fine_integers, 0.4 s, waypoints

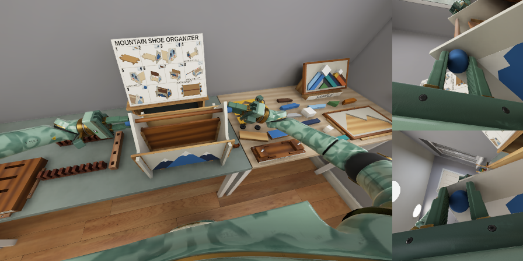R 506 -229 268, 33 92 21, 49 2 -87, 27. L 502 175 261, -2 -100 0, 8 0 -100, 28. Base. Camera 127 -15 628, 61 -12 -78, -19 -98 0
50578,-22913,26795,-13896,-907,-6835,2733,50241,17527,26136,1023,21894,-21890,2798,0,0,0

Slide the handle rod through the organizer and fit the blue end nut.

50592,-22619,26842,-13906,-911,-6843,1748,50141,17327,26121,8396,16745,-16889,44,-13,11,0
